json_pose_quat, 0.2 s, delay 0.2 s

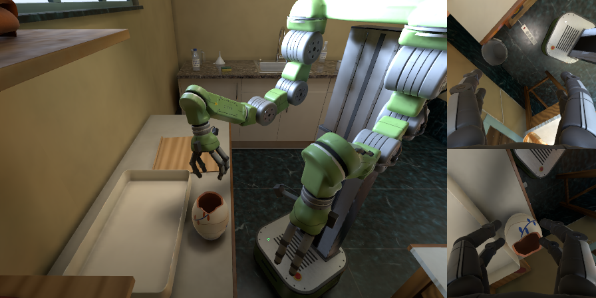R 534 -78 204, -6 26 -96, -60 76 24, 64, tips 18 -41 147, 18 39 147, -18 39 147, -18 -39 147. L 463 269 216, 0 -1 -100, -94 -33 0, 126, tips 18 74 147, 18 -74 147, -18 -74 147, -18 74 147. Base. Camera 773 452 701, -39 -73 -57, -88 48 -1
{"right": {"position": [0.534, -0.078, 0.204], "rotation": [0.012, -0.317, 0.939, 0.133], "gripper": 0.064, "thumb": [0.018, -0.041, 0.147], "index": [0.018, 0.039, 0.147], "middle": [-0.018, 0.039, 0.147], "ring": [-0.018, -0.039, 0.147]}, "left": {"position": [0.463, 0.269, 0.216], "rotation": [0.004, 0.816, -0.578, 0.002], "gripper": 0.126, "thumb": [0.018, 0.074, 0.147], "index": [0.018, -0.074, 0.147], "middle": [-0.018, -0.074, 0.147], "ring": [-0.018, 0.074, 0.147]}, "base": [0.000, 0.000, 0.000]}

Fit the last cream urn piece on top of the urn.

{"right": {"position": [0.493, -0.178, 0.195], "rotation": [0.048, -0.517, 0.852, 0.069], "gripper": 0.097, "thumb": [0.018, -0.057, 0.147], "index": [0.018, 0.056, 0.147], "middle": [-0.018, 0.056, 0.147], "ring": [-0.018, -0.056, 0.147]}, "left": {"position": [0.463, 0.270, 0.216], "rotation": [0.003, 0.816, -0.578, 0.001]}}
